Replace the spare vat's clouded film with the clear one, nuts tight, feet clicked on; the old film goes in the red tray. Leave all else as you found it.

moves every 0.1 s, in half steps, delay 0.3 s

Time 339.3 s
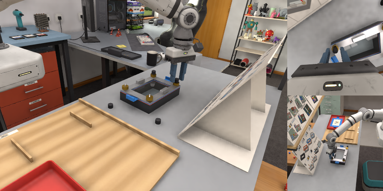C528 R535575424500600500414500450035e448487417

R468490422
R462496409
R459498402
R459498400
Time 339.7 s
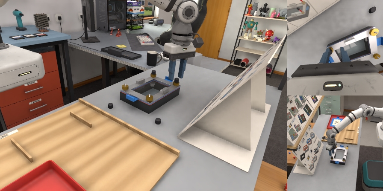C528 R531571414500600500414500450035e445478411

R459498402
R459500402
R461502407
R467508420
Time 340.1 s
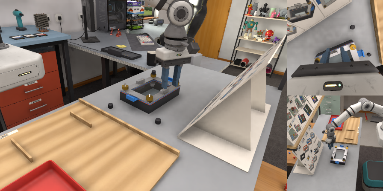C528 R523570393500600500414500450035e440469400

R477526444
R487552468
R494560487
R499550496
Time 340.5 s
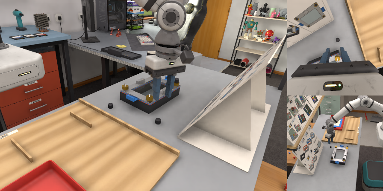C528 R515574376500600500414500450035e437467392

R500532500
R501514502
hold
hold
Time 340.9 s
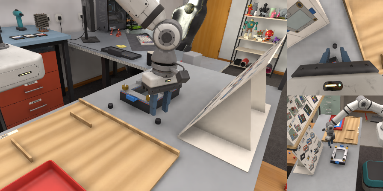C528 R515583375500600500414500450035e440472390

hold
hold
R500516500
R500534500
R500538500500498500500
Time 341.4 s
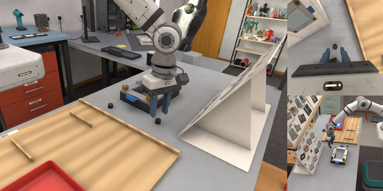C528 R515584375500600500414500450035e440472391

R502528499
R500516500
hold
hold
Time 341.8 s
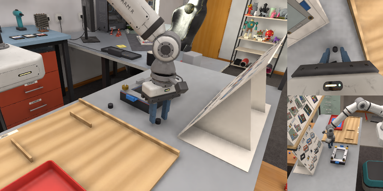C528 R515590375500600500414500449035e442476390

R498498501500500500474
hold
hold
hold
hold
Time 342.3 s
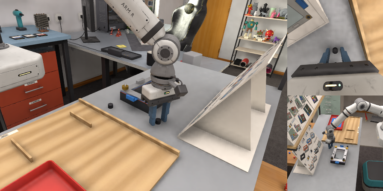C528 R515591375500600500414500449030e442477390

hold
hold
R500500500500500500494
hold
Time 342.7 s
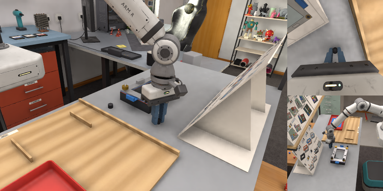C528 R515591375500600500414500449015e442477390

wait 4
R500474500
R500446500
R500418500
R497410505
R490424522
R480450542
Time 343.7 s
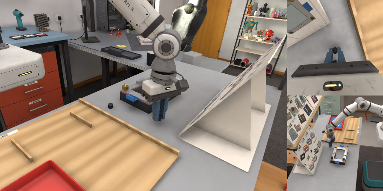C528 R515581375500600500414500449015e439471391

R472476562
R469492571
R474504557
R484510535
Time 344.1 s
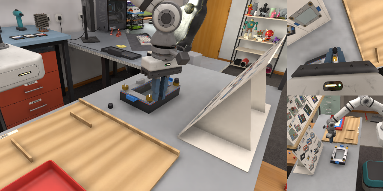C528 R513570381500600500414500449015e434462395

R492508515
hold
R500500500
hold
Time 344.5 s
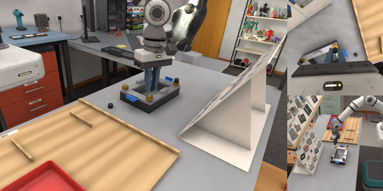C528 R508571392500600500414500449015e432459400

hold
hold
hold
R500510500
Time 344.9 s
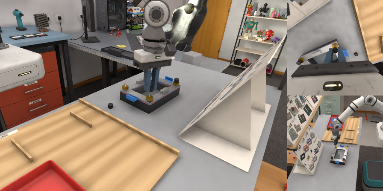C528 R508571392500600500414500449016e432459400

R500522500
R500524500499500498500
R500518500
R500514500
hold
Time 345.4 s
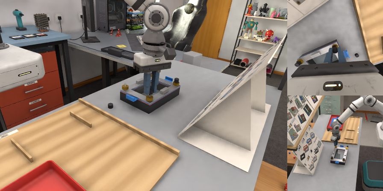C528 R508574392500600500414500449017e433460400

hold
hold
R501506497
R502512499
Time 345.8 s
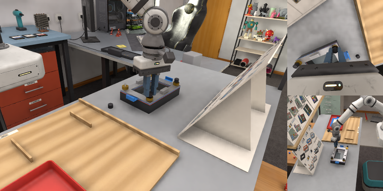C528 R508576392500600500414500449017e434461400

R502518499
R502522499
hold
R501520497
hold
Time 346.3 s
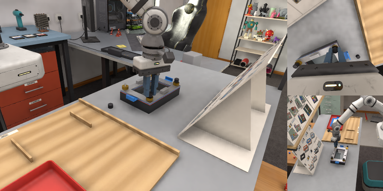C528 R508576392501600500414500449017e434462400

hold
R501514497
R501508497
R501502497
R501496497
hold
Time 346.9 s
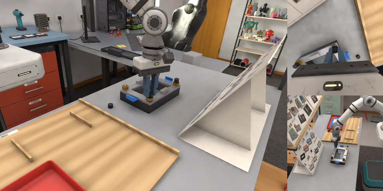C528 R508576392501600500414501449017e434461400

hold
hold
R501496497500502500517
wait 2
R500496500
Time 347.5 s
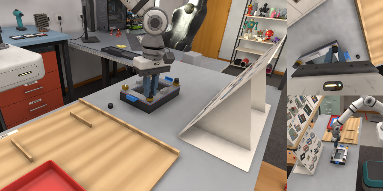C528 R508576392501600500414501449017e434461399

hold
hold
R494490500
R485474501
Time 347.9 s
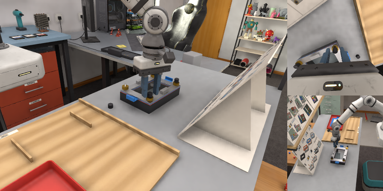C528 R508576392500600500414501449034e434461399

R465468503
R435478507
R410490508
R398496508
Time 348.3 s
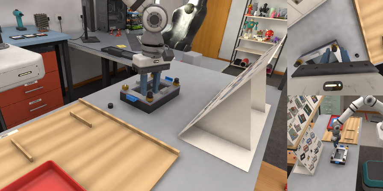C528 R506572392501600500414501449034e430457400

R398502508
R406508508
R430524506
R461548502
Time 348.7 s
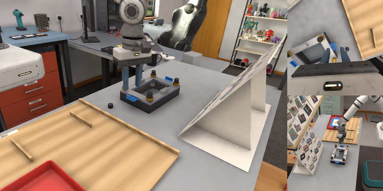C528 R487570394501600500414501449034e419446401

R484560501
R494554500
R498532501
R500514500
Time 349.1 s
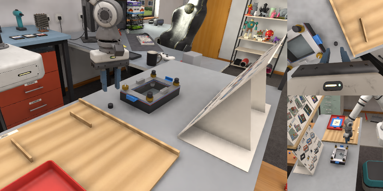C528 R475578395501600500414501449034e419446401

hold
hold
hold
hold
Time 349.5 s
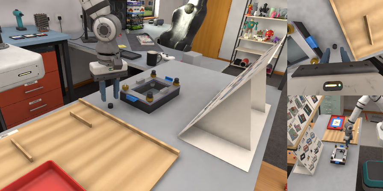C528 R474584395500600500414500449034e422448400

R501516502
R503532501
R502538499
R500530500
R498516501
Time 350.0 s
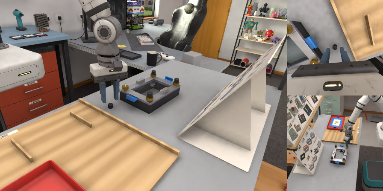C528 R475587395500600500414500449034e424450400

hold
R500500500
R500498500500500500475
hold
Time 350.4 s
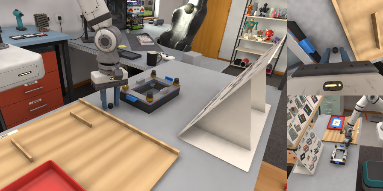C528 R475591395500600500414500449034e427453400

R500500500
hold
hold
hold
hold
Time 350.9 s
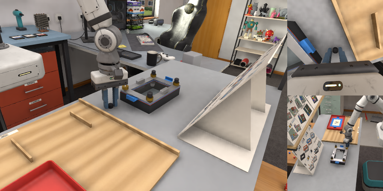C528 R475591395500600500414500449016e427453400

hold
R500474500500500500494
R500446500
R500420500
R502410506
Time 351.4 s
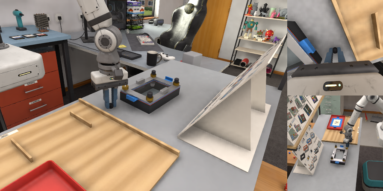C528 R475589395500600500414500449015e426451400

R515426520
R530452539
R544478557
R551494565
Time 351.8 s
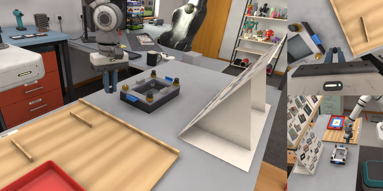C528 R477571398501600500414501449015e416443402

R538506553
R523510530500500500500
R508508512
hold
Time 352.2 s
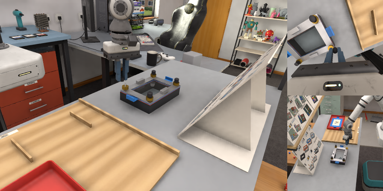C528 R485570408500600500414500449015e419445408

R500500500
hold
hold
hold
hold
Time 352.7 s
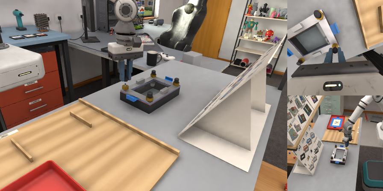C528 R486571410500600500414500449016e421446409

R500510500
R500518500
R501522502
R500518500
R498510501
R500508500
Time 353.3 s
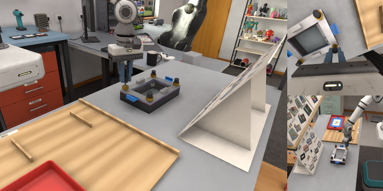C528 R486574410500600500414500449017e422448409

hold
hold
hold
hold
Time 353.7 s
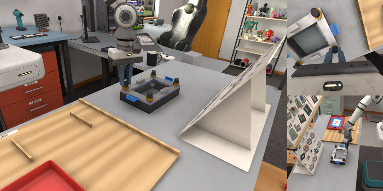C528 R486576410500600500414500449017e423449409

R500504500
R500510500
R500514500
R500518500
hold
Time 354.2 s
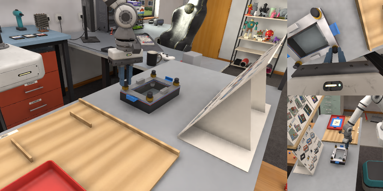C528 R486576410500600500414500449017e423449409

hold
hold
R500506500
R500498500
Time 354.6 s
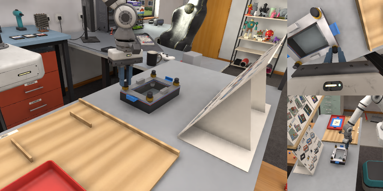C528 R486576410500600500414500449017e424449409

R500496500
hold
hold
R500496500500500500518
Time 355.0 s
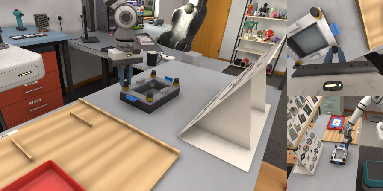C528 R486576410500600500414500449017e423449409

hold
hold
R500498500
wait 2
R497488499
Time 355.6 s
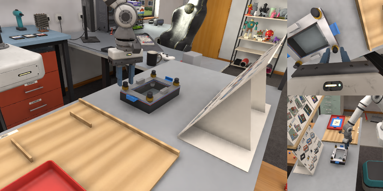C528 R486576410500600500414500449035e423449409

R499466498
R492440501500500500540
R479420501500500500540
R464410499500500500540
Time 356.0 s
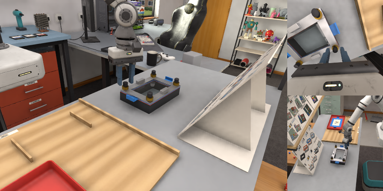C528 R486573410500600500414500449035e421447409

R451410497500500500540
R444416497501500502540
R445420499501500502540
R453434499501500502540
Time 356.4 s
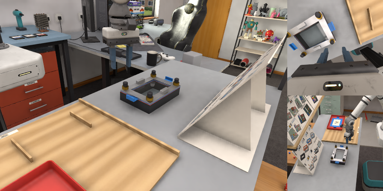C528 R479555410501600500414501449055e407437409

R466452500500500500537
R481474500
R494488500
hold
